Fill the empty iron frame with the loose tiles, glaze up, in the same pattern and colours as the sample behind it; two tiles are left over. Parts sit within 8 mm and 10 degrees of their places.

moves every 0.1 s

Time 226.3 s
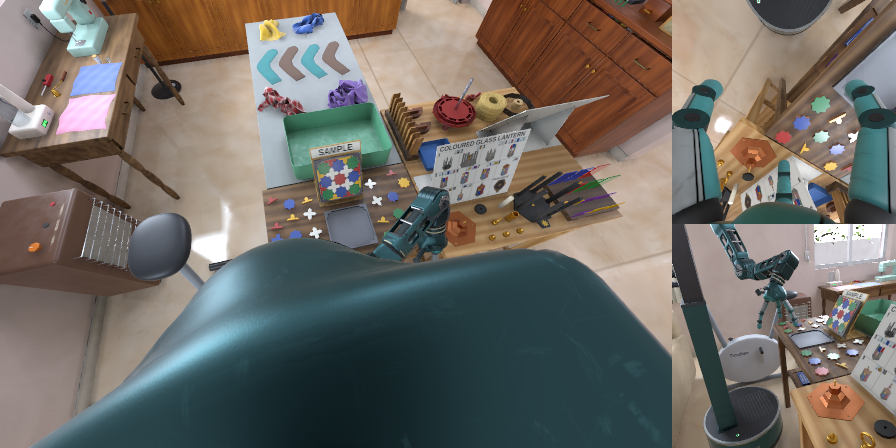C566 R576691312500600500460500591148t500416653i573542653m427542653e525638278

hold
R497501500500499500500t500506500i495497500m505497500
R494502500500497500500t500512500i490494500m510494500
R485505499501493500500t500511500i490494500m510494500
R474507498501489500500t500509500i491495500m509495500
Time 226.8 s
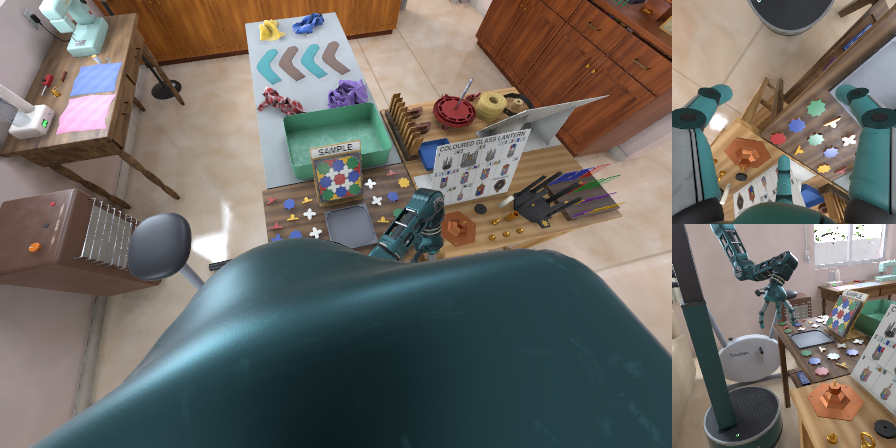C566 R571693311500600501454499589128t500427653i563536653m437536653e522640277

R460510494500483501500t500506500i491495500m509495500
R450510490500478501500t500505500i491495500m509495500
R445508483501474500500t500505500i491495500m509495500
R442504476501471500500t500507500i491495500m509495500
R446499470500471500500t500508500i491495500m510495500
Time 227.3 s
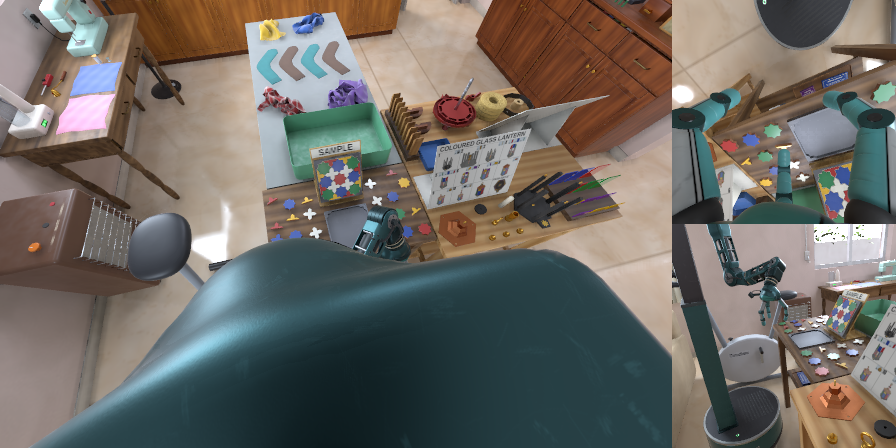C566 R545696303500600501420499561102t500437653i550529653m450529653e504647258

R453494468500473500500t500508500i490494500m510494500
R464492471500478500500t500508500i490494500m510494500
R473491475500482500500t500508500i490494500m510494500
R482492482499487500500t500508500i491495500m509495500
R489494487499491501500t500508500i495497500m505497500
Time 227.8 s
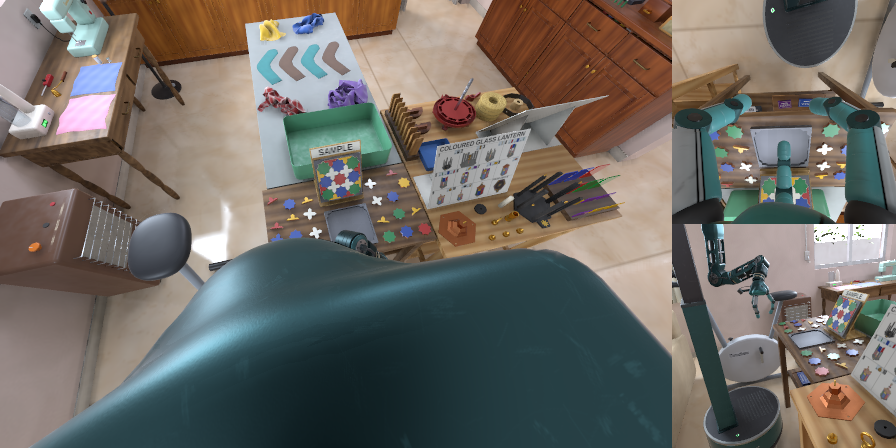C566 R530692291501600500405501531072t500450653i536521653m464521653e495647235

R494497493500495501500t500511500i496498500m503498500
R497499496500497500500t500501499i498499499m502499499
Rt500508498i488493496m512493496
Rt500503500i499500500m501500500
R500500500t500505501
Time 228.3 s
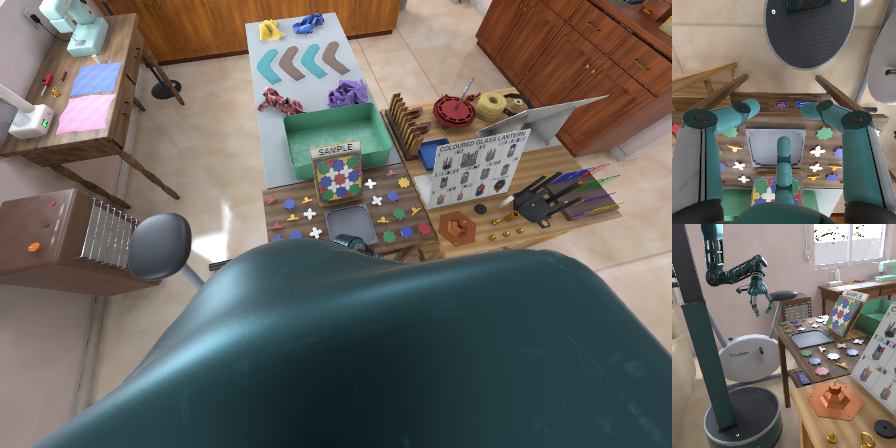C566 R529691289500600500404500527055t500459652i529517651m471517651e494646231

Rt500501500i502501501m498501501
Rt500502500i503501500m497501500
B500500497
B500500490
B500500480
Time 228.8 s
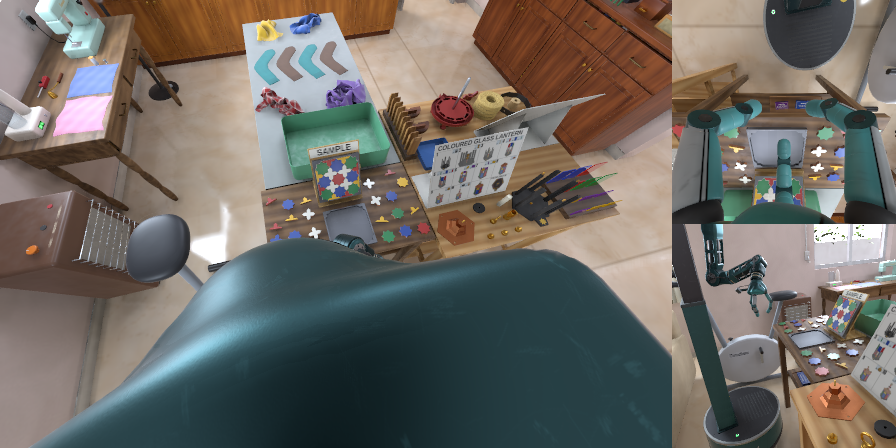C566 R529691289500600500404500527060t500461652i533519652m467519652e494646231

B500500469
B500500459
B500500450
B500500441
B500500434
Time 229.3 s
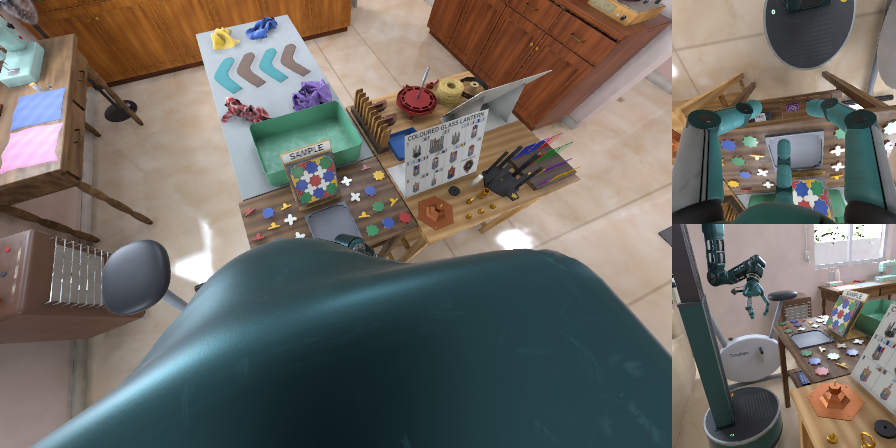C566 R529691289500600500404500527060t500461652i533519652m467519652e494646231

B500500428
B500500423
B500500419
R501500500 B500500416
B500500415
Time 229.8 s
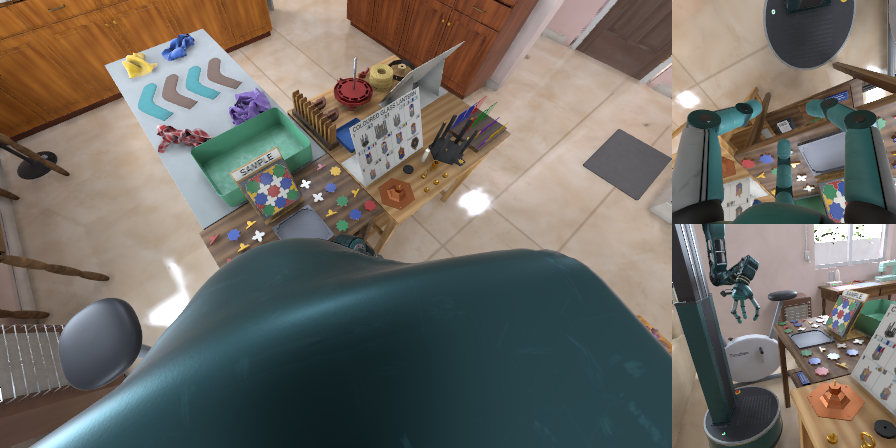C566 R529691289500600500404500527060t500461652i533519652m467519652e494646231

B500500415
B500500416
B500500418
B500500422
B500500427
